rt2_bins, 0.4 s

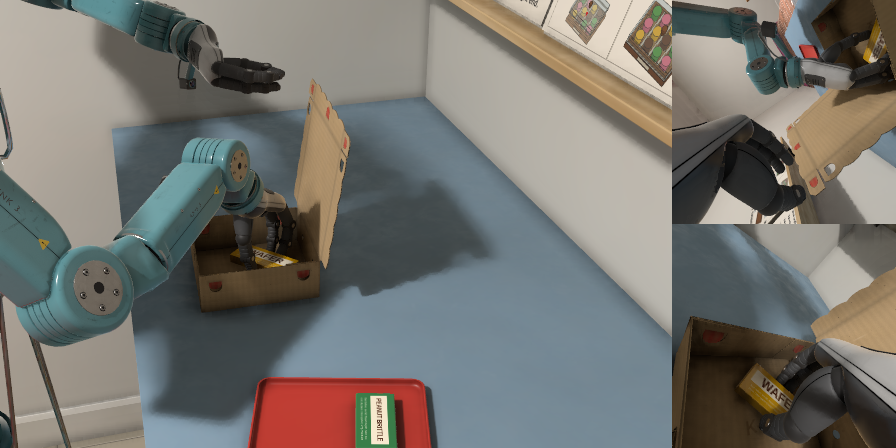R 481 6 818, 0 0 -100, 74 67 0, 41, tips 15 20 124, 21 75 125, 4 76 125. L 528 108 1055, 93 -34 -17, 33 94 -5, 27, tips 15 -26 124, 21 -68 125, 4 -68 125. Base. Camera 291 -1071 1475, 24 84 -48, 96 -27 0

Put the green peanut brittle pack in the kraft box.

0 128 128 133 128 128 128 125 128 124 128 128 131 128 128 130 128 128 128 128 128 128 128 181 128 128 128 128 128 128 128 128 128 128 128 128
